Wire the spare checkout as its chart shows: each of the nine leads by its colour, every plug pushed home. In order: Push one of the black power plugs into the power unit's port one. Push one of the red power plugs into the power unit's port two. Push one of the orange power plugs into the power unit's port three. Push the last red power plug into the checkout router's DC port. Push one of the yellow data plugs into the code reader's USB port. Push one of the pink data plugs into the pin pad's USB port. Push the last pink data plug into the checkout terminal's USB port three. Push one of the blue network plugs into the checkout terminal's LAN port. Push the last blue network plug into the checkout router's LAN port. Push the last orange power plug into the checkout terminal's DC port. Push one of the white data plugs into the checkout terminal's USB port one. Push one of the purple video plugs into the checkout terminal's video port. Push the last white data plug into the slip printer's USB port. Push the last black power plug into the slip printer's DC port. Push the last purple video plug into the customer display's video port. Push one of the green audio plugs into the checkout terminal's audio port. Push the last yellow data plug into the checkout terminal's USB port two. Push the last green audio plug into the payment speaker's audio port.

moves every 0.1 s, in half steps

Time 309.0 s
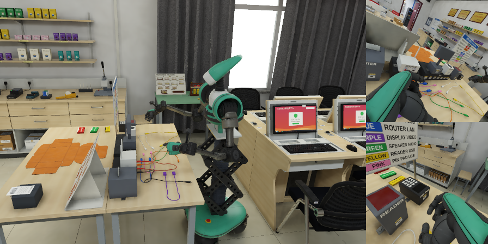C521 R425705790455586475452500588010t517529606i518565608m506543574r490540566l479539560e537693802 L490683625497541591600500504072t515512623i515394624m506456574r490460567l479461560e581697623

hold
hold
hold
hold
R500512504t500498501i499502500
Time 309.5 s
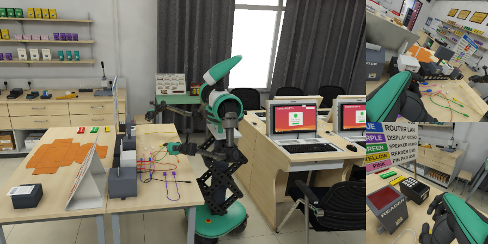C521 R425705789455586475452500588010t517529606i518565608m506543574r490540566l479539560e537693802 L490683625497541591600500504072t515512623i515394624m506456574r490460567l479461560e581697623

R501526506
R499548512
R499566516500502500500
R500584518
R500590518e521508497
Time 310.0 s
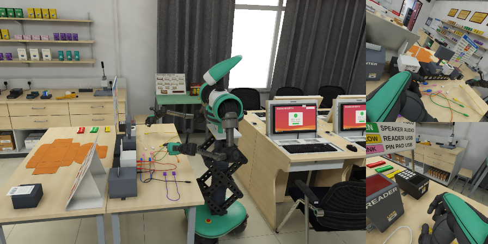C521 R425721793455586476453500588013t517527607i517567608m506543574r490540566l479539560e541695801 L490683624497541591600500504072t515512623i515394624m506456574r490460567l479461560e581697623

R501582511
R501562506
R501542502
R501526502
R500512500
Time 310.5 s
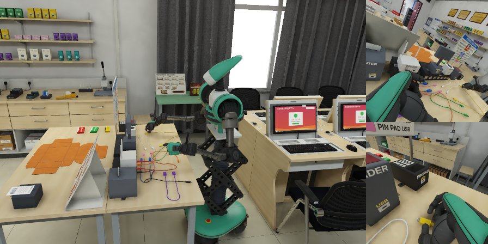C521 R425734794455586476453500588013t517527607i517567608m506543574r490540566l479539560e543696799 L490683624497541591600500504072t515512623i515394624m506456574r490460567l479461560e581697623

hold
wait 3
R500500500
R500504500500498500500
R500510500500494500500
R501512502500494500500
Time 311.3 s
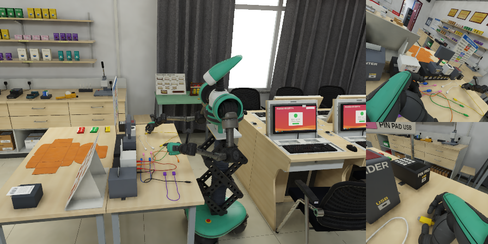C521 R425735794455586475451500587013t517527607i517567608m506543574r490540566l479539560e543696800 L490684624497541591600500504072t515512623i515394624m506456574r490460567l479461560e581697623

R500512500500496500500
R500510500
R500508500
R500506500
R500506500
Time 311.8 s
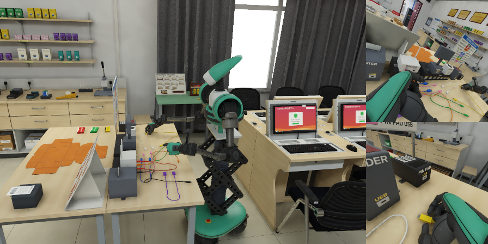C521 R425738794455586474450500587013t517527607i517567608m506543574r490540566l479539560e544696799 L490683624497541591600500504072t515512623i515394624m506456574r490460567l479461560e581697623

R500506500
R500506500
R500508500
R500498500
hold
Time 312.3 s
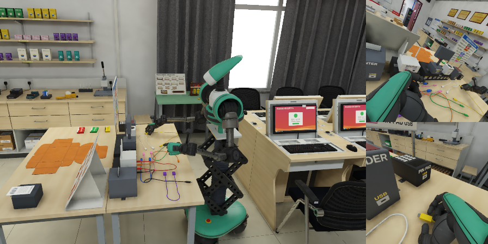C521 R425738794455586474450500587013t517527607i517567608m506543574r490540566l479539560e544697799 L490683624497541591600500504072t515512623i515394624m506456574r490460567l479461560e581697623

hold
hold
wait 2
R500500500t501505500i501495500
hold
Ri500495500
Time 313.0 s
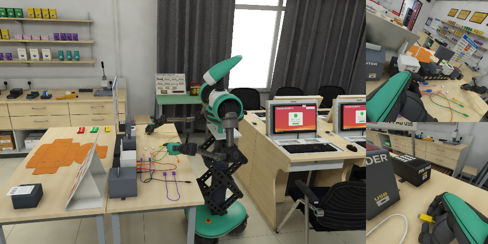C521 R425738794455586474450500587008t518531607i518563608m506543574r490540566l479539560e544697799 L490683624497541591600500504072t515512623i515394624m506456574r490460567l479461560e581697623

Ri501495500
Ri500495500
Rt500502500i501495500
Rt500502498i501496498
Rt501513492i503487491m500500498r500501498l500500498
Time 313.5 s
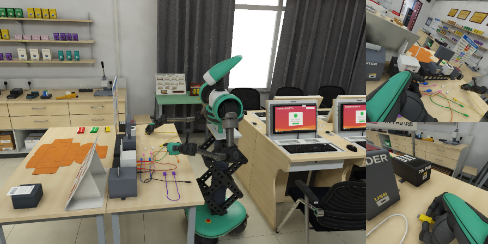C521 R425738794455586474450500587004t518532607i519558608m506543574r490540566l479539560e544697799 L490683624497541591600500504072t515512623i515394624m506456574r490460567l479461560e581697623

Rt503523485i505479484m500500497r500500497
Rt503526482i505476481m500500497l501500497
Rt503527482i506475480m500500497r500500497
R500500500t503528481i506474480m500500497r500500497l501501497
Ri506474479m500500497
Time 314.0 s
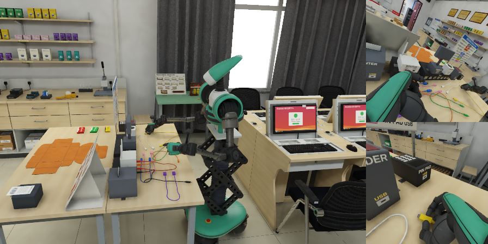C521 R425738794455586474450500587002t518534606i519558608m506543570r491540561l479540556e544697799 L490683624497541591600500504072t515512623i515394624m506456574r490460567l479461560e581697623

Rm500500497r500500497l500500498
Rm500500497l500500498
hold
R500498500m500500497r499501498l500501498
R500492500
R500484500
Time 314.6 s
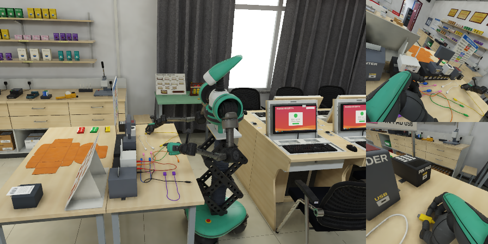C521 R425738794455586474450500587002t518534607i518559608m506543565r490541557l479541552e544697799 L490684624497541591600500504072t515512623i515394624m506456574r490460567l479461560e581697623

R500472500m500501498r500501499l500501499
R500456500
R500438500500502500500
R500422496500504500500m500501500r500502499
R502412490500508500500e481492507
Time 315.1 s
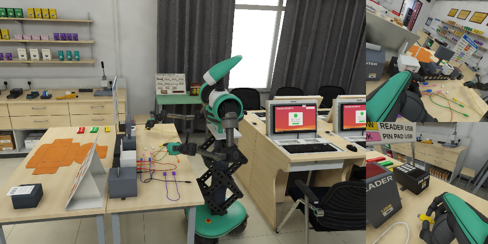C521 R425725794455586475451500587002t518534607i518559608m506544563r490542556l478542551e543696801 L490683624497541591600500504072t515512623i515394624m506456574r490460567l479461560e581697623

R503412483500514500500e472494498
R505422473499524498500
R503444465499530498500
R501474460500532500500
R494504461500530500500
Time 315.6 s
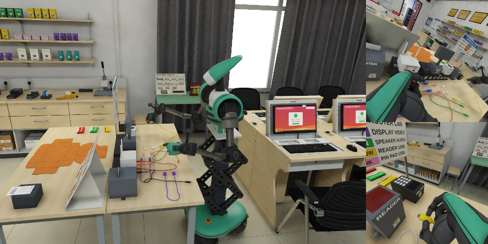C521 R426708787451586485471500596003t518534607i518559608m506545563r490543556l478542551e534696794 L490683624497541591600500504072t515512623i515394624m506456574r490460567l479461560e581697623

R489528468500524500500
R482544477502516499500
R478554486
R474556493500502500500
R476558496e489498492
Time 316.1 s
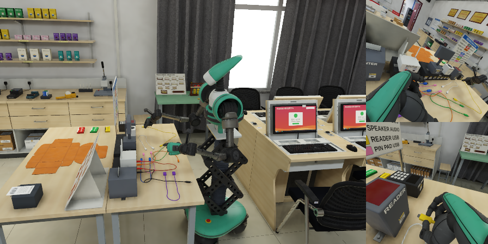C521 R421720782450586491483500599003t518534607i518559608m506545563r490543556l478542551e529697786 L490683624497541591600500504072t515512623i515394624m506456574r490460567l479461560e581697623

R478554495e488496494
R480544496
R485534496
R490522498
R493512499
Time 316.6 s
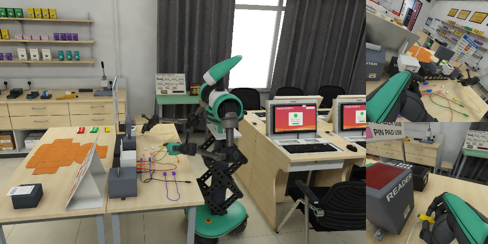C521 R416730781449586491483500599003t518534607i518559608m506545563r490543556l478542551e527697784 L490684624497541591600500504072t515512623i515394624m506456574r490460567l479461560e581697623

hold
R500500500
hold
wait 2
R490500498
R480498496503498501500
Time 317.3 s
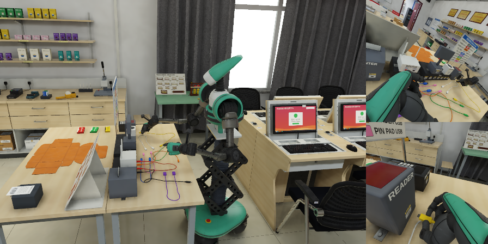C521 R414731781449586491483500599003t518534607i518559608m506545563r490543556l478542551e526696783 L490683624497541591600500504072t515512623i515394624m506456574r490460567l479461560e581697623

R475498494504496500500
R478498495504496500500
R487500495
R495498498
hold
hold
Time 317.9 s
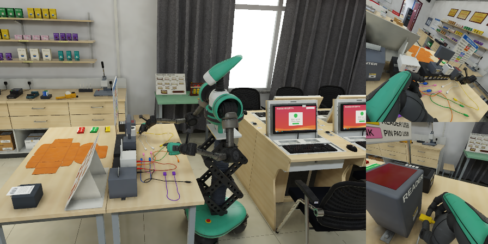C521 R410731780449586492481498598003t518534607i518559608m506545563r490543556l478542551e522695782 L490683624497541591600500504072t515512623i515394624m506456574r490460567l479461560e581697623

R496500500
R488500499
R486498498501504502500
R488498497501510502500
R487498495500516500500i507473478
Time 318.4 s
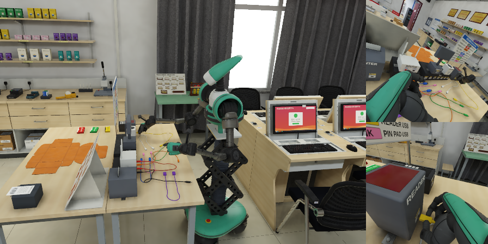C521 R409731780449586494483497598003t517535607i518559609m506545563r490543556l478542551e520694780 L490683624497541591600500504072t515512623i515394624m506456574r490460567l479461560e581697623

R484496494500518500500
R481496494500518500500
R480496496501514502500
R480498496501510502500
R479498497t509525482i507472476
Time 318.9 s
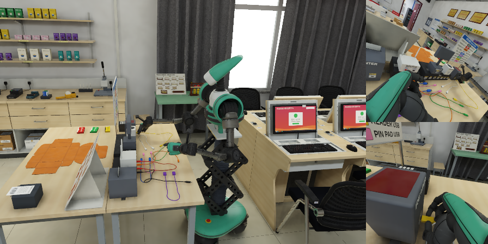C521 R407731779449586501498497600002t512536606i518559609m506545563r490543556l478542551e515691774 L490683624497541591600500504072t515512623i515394624m506456574r490460567l479461560e581697623

R481498498498502501500
hold
Rt509526481i507473478
hold
Rt507521487i505478484 L495502498t500497501i500502501
R493500499t503507497i502491496 L488508490493498499500t500492502i500508502
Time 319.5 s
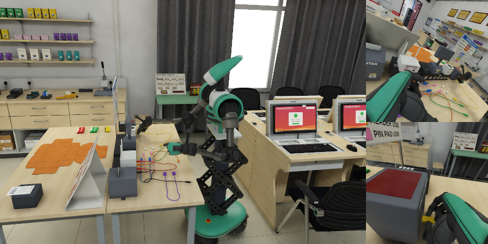C521 R406731779449586502499497600002t512535606i518559609m506545563r490543556l478542551e514691773 L490684624496541591600500504070t515511623i515396624m506456574r490460567l479461560e581697623

R496500500t500499500i501500500 L478514482486496498500t500489501i500512501
R498498501t500498500i500501500 L461526466475492499500t500488500i500511500
R498496501t500498500i499503500 L448540447465488497500t500491498i500507499
R500492500t500497500i499503500 L433552430453484494500t500491493i500508490
R504486500t501494500i499506499m500499502r500499501l500499501 L424558421447482492500t500488486i500512483
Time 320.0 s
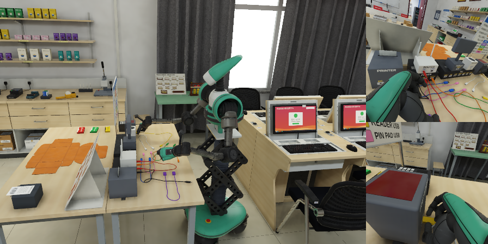C521 R406729779448585501498498600007t512532606i518562609m506545563r490543556l478542551e514691774 L477694611491566575599500513042t516493621i515415621m506456574r490460567l479461560e576693616

R510476502t503495500m500499505r500499502l500498504 L428554426449484491500t500489485i500510484
R517464503500498500500t504497501m500498507r500498506l500499503 L441546438454486493500t501490489i501509491
R526444503501492502500m500499507r500499504l501498503 L458532454466488494500t501489494i501510497
R535428503500486504500t502500501m500500506r500497504l501499504e533514540 L473520471479490497500i501510499
R546412502499478507500i500499500r500498503l501499504e542514551 L487508486488494499500t501494499i501505500
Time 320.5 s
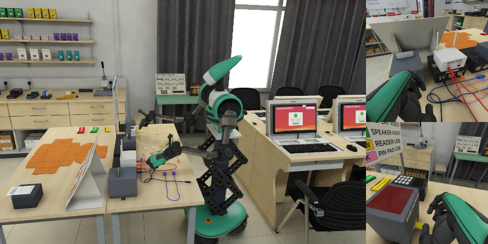C521 R412716780446584498492497600012t516528607i517566608m506543573r490540562l479539557e519694779 L464704598488585551597500523018t517476606i517431608m506456574r490460567l479461560e568687610

R554402501497472508500r500499503e548514557 Lt500497500i500501500
R560396500497466508500t501500500m500500501l500500502 L500500500t500497499i501506498m500500499r500500498l500500499
R563396501496462511500r500500502 Lt499504500i500502500m500501500r500500499l501500500
R562408499494458512500r500501502 Lt501500500i500502500
R558426496493452512500 Lt501495499i501505499l501500500
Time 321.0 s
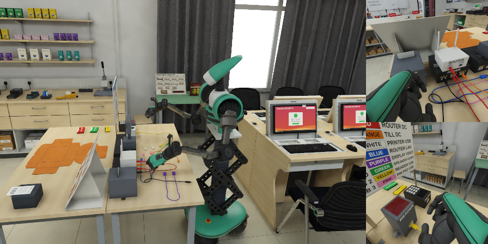C521 R427691779443579477460498592012t517528607i517565608m506543574r490540566l479539559e533696793 L464704597488586550597500523015t517475606i517435607m506457574r490460566l479461560e568687610

R556448493489446514500 Lt502483494i503514493m500500497r500500498l500500498
R556468491487440515500e588492562 Lt500498500i500499500m500499500r500500501l499500500
R553484490485436514500e593484559 Li499494503l500500501
R552494488482434513500e588478553 Li498491504
R549500487479432512500 Lm500500501
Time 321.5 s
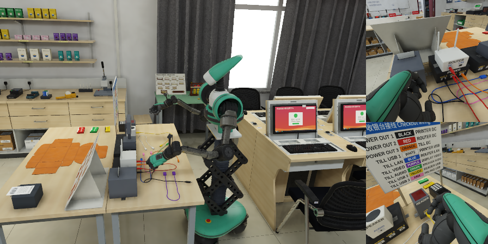C521 R442684774457567439418499557012t517528607i517565608m506543574r490540566l479539559e554693807 L464704597488586550597500523011t517471606i518435608m506456574r490460566l479461560e568687610

R549502487478432510500
R548500490476434510500
R548498490476434505500e513482523
R547498491477434502500
R544498490476434501500
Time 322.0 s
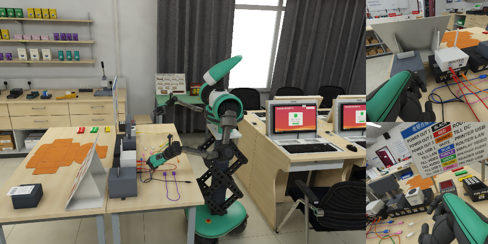C521 R456684769499551414400500501012t517528607i517565608m506543574r490540566l479539559e561688815 L464704597488586550597500523011t517472606i518434608m506456574r490460567l479461560e568687610

R539498490479442499500
R534500492483452497500
R524500495488466497500
R514500497492478497500
R508500498
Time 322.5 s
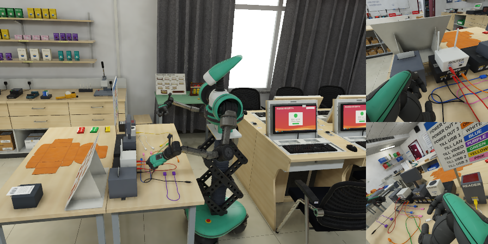C521 R464683767528541413405500469012t517528607i517565608m506543574r490540566l479539559e554687815 L464704597488586550597500523011t517472606i518434608m506456574r490460567l479461560e568687610

hold
R500500500
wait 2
B500496500
B500489500
B500481500
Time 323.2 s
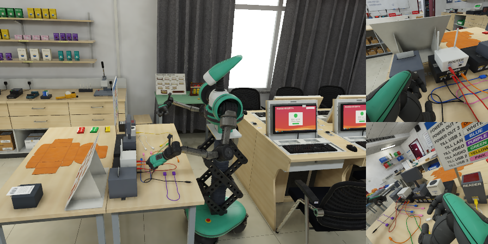C521 R464683768528541413405500469012t517528607i517565608m506543574r490540566l479539559e554687817 L464705598488586550597500523011t517472606i518434608m506456574r490460567l479461560e567687611

B500474499
B500466499
B500459499
B500453500
B500449499
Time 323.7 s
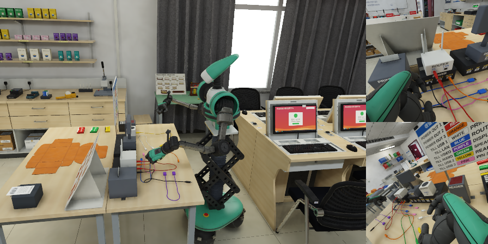C521 R460683787528541413405500469012t517528607i517565608m506543574r490540566l479539559e551687835 L460705617488586550597500523011t517472606i518434608m506456574r490460567l479461560e564687630

B500444499
B500441499
B500438499
B500437499
B500437499
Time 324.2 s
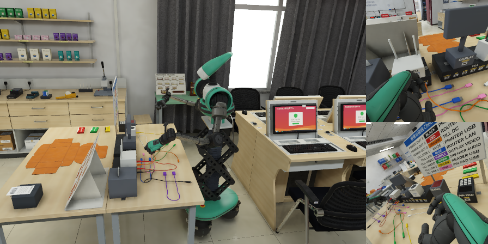C521 R455683818528541413405500469012t517528607i517565608m506543574r490540566l479539559e546687866 L454704648488586550597500523011t517472606i518434608m506456574r490460567l479461560e558687660

B500438499
B500440499
B500443499
B500448499
B500453499
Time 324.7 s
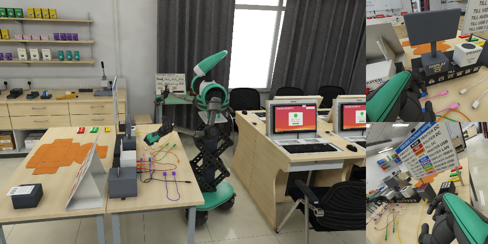C521 R450684849528541413405500470012t517528607i517565608m506543574r490540566l479539559e541687896 L449704679489586550597500522011t517472606i518434608m506456574r490460567l479461560e553687690

B500458499
B500464499
B500472500
B500480500
B500488500
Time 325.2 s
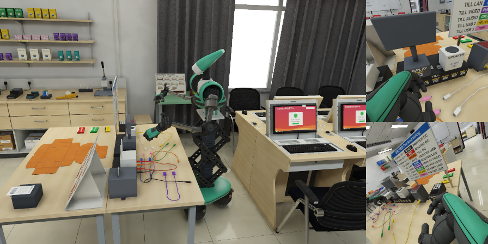C521 R447684866527540413405500470012t517528607i517565608m506543574r490540566l479539559e538687913 L446704696489586550598500522011t517472606i518434608m506456574r490460567l479461560e550687707

hold
hold
hold
hold
hold
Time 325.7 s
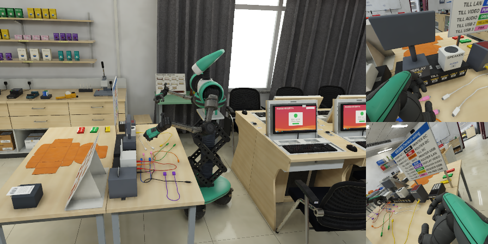C521 R447683866527541413405500470012t517528607i517565608m506543574r490540566l479539559e538687914 L446704697489586550598500522011t517472606i518434608m506456574r490460567l479461560e549687708

hold
hold
hold
L501510502
L500524504
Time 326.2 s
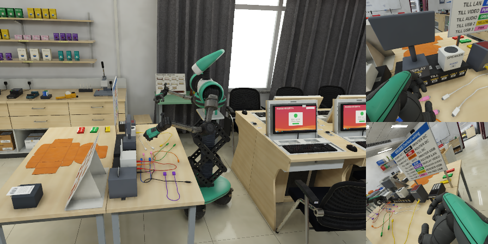C521 R447683866527541413405500470012t517528607i517565608m506543574r490540566l479539559e538687914 L446705697489586550598500522011t517472606i518434608m506456574r490460567l479461560e550687708

L497544508500502500500
L496560511
L496574511500502500500
L498580510500502500500
L499574507
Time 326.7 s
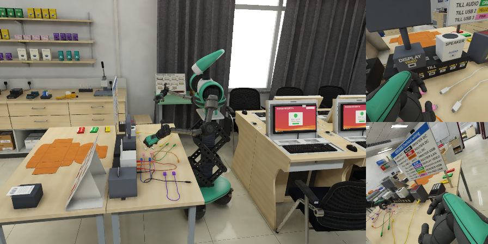C521 R447683866527541413405500470012t517528607i517565608m506543574r490540566l479539559e538687914 L445719699490586550598500521011t517472606i518434608m506456574r490460567l479461560e550691712

L500560504
L499538503
L501524502
hold
hold
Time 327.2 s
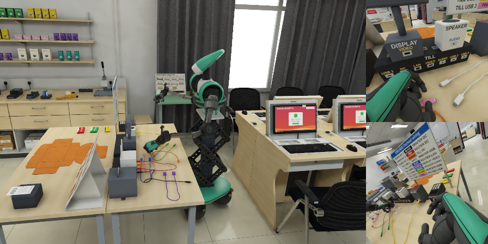C521 R447683866527541413405500470012t517528607i517565608m506543574r490540566l479539559e538687914 L445731700490586550598500520011t517472606i518434608m506456574r490460567l479461560e550692715

hold
hold
L498500505
L498500514
L497502526
L495502531
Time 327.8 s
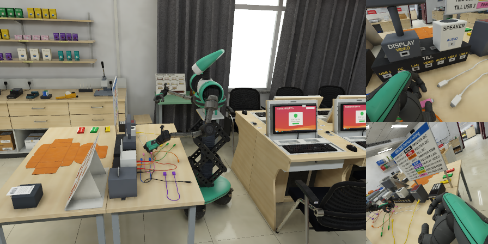C521 R447683866527541413405500470012t517528607i517565608m506543574r490540566l479539559e538687914 L445731703490586550598500520011t517472606i518434608m506456574r490460567l479461560e550693715

L494500529
L497500521
hold
hold
L500500500
hold
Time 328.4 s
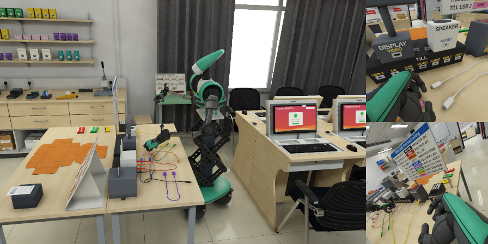C521 R447683866527541413405500470012t517528607i517565608m506543574r490540566l479539559e538687914 L444731707490586550598500520011t517472606i518434608m506456574r490460567l479461560e551694717

hold
L500504500
L500508500
L500512500
L500512500
L500510500
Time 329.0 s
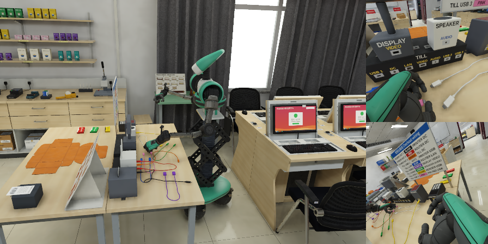C521 R447683866527541413405500470012t517528607i517565608m506543574r490540566l479539559e538687914 L444734707490586550598500520011t517472606i518434608m506456574r490460567l479461560e551694717

L500510500
L500510500
L500510500
L500508500
L500508500
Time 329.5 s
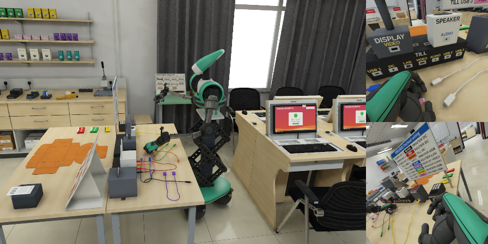C521 R447683866527541413405500470012t517528607i517565608m506543574r490540566l479539559e538687914 L444736707490586550598500520011t517472606i518434608m506456574r490460567l479461560e550695718

L500506500
L500506500
L502506499
L502506499
L500500500
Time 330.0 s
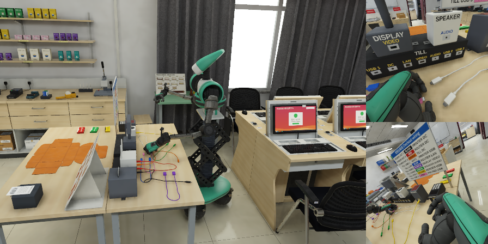C521 R447683867527541413405500470012t517528607i517565608m506543574r490540566l479539559e538687914 L444738707490586550598500520011t517472606i518434608m506456574r490460566l479461560e550695718

Lr499500500
hold
hold
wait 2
L503498496
L504498494r501501500
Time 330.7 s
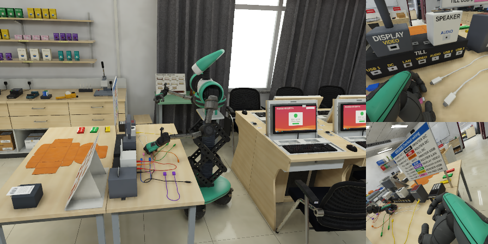C521 R447683866527541413405500470012t517528607i517565608m506543574r490540566l479539559e538687914 L444737707490586550598500520011t517472606i518434608m506456574r490460566l479461560e550695718

L504498485501502502500
L505498478
L507498472r500499500
L507500474
L504500480
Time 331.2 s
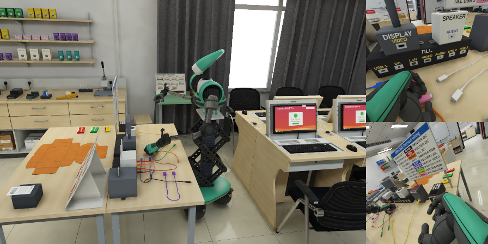C521 R447683866527541413405500470012t517528607i517565608m506543574r490540566l479539559e538687914 L445737702490586551598500519011t517472606i518434608m506456574r490460566l479461560e550694716

L501500488
hold
L502500499
hold
hold
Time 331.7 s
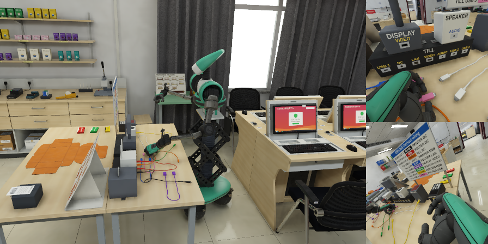C521 R447683866527541413405500470012t517528607i517565608m506543574r490540566l479539559e538687914 L446737700490586551598500519011t517472606i518434608m506456574r490460566l479461560e550693716

Lt500498500i500503500
L500500500t500495500i500505500
hold
Li500505500
Li500505500
Lt500499500i501505500
